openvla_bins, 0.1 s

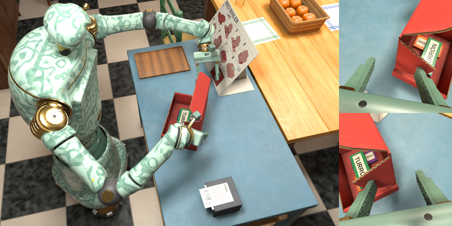R 107 74 1202, 40 -4 91, 86 35 -37, 68. L 173 -154 1361, 11 97 20, -99 10 6, 68. Base. Camera 1213, -1 -58 -82

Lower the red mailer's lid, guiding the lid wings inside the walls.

131 123 130 127 115 103 157 129 132 124 127 148 148 158 128 128 128
